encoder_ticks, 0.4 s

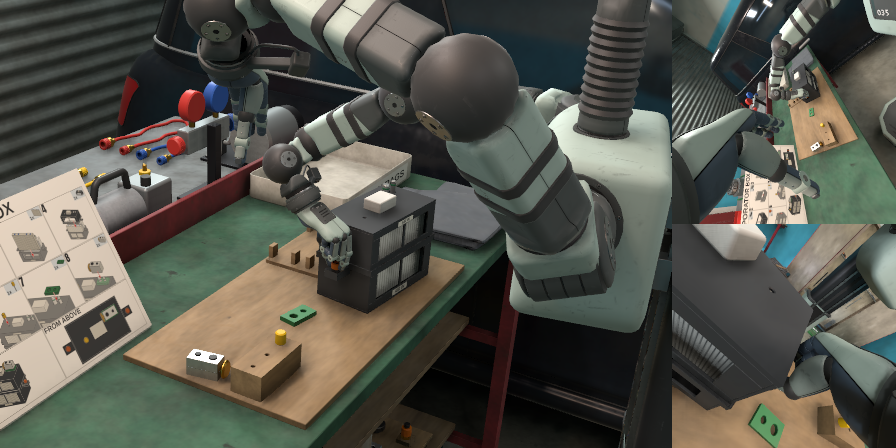R joints 95 13 -9 47 -67 -85 -110, 461 -279 106, -7 -8 -99, -94 34 4, 3, tips 14 30 103, 13 53 105, 6 37 52, -8 37 47. L joints 160 41 41 91 41 -68 -95, 441 202 492, 0 -1 -100, -17 98 -1, 81, tips 13 10 103, 18 -89 104, 3 -89 105, -11 -90 102. Torso joints 797. Camera 63 1171 859, 24 -88 -41, -96 -29 6
3134,2198,1950,2586,1287,1085,798,3,14,30,103,13,53,105,6,37,52,-8,37,47,3868,2513,2512,3079,2517,1277,964,81,13,10,103,18,-89,104,3,-89,105,-11,-90,102,797

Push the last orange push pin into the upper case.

3144,2193,1935,2603,1271,1100,806,0,16,55,92,18,25,92,6,37,52,-8,37,47,3870,2512,2512,3079,2517,1275,964,81,13,10,103,18,-89,104,3,-89,105,-11,-90,102,797
